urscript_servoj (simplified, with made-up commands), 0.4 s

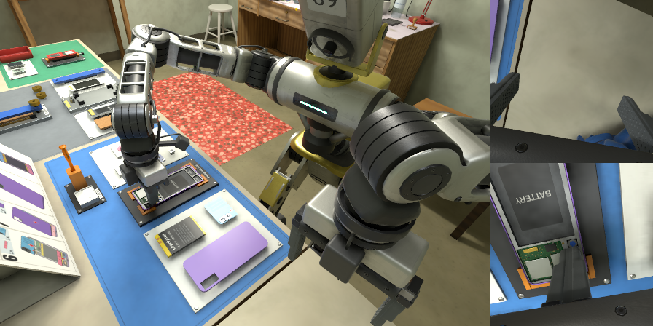R joints 109 36 -108 93 -75 83 -119, 473 -162 22, 0 0 -100, 12 99 0, 0. L joints 133 44 -114 88 -61 99 -141, 449 250 177, 0 0 -100, 0 100 0, 110. Torso joints 232. Base. Camera 662 275 523, -56 -49 -66, -68 73 4
right: servoj([1.9076, 0.6290, -1.8821, 1.6293, -1.3082, 1.4541, -2.0833])
right: rq_move(255)
left: servoj([2.3251, 0.7708, -1.9954, 1.5336, -1.0560, 1.7247, -2.4524])
left: rq_move(0)
set_torso([0.232])
set_base([0.000, 0.000, 0.0000])

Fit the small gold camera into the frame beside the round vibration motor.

right: servoj([1.9465, 0.6919, -1.8673, 1.6992, -1.2924, 1.4923, -2.0738])
right: rq_move(220)
left: servoj([2.3262, 0.7693, -1.9948, 1.5307, -1.0549, 1.7268, -2.4533])
set_base([0.000, 0.000, 0.0002])
